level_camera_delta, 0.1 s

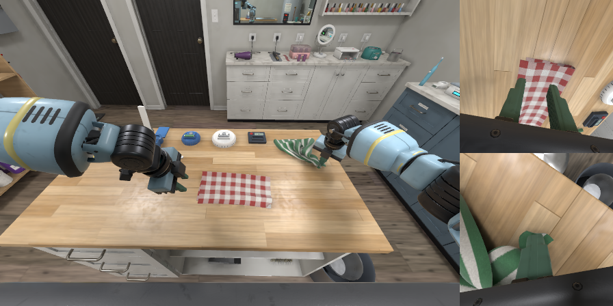R 408 529 478, 12 98 14, 71 1 -71, 0. L -144 415 287, 21 94 26, 0 -26 96, 30. Base. Head 0 45. Camera 1395, 0 71 71, 100 0 0

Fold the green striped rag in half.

R499506476494502505500 L500500500 B500500500
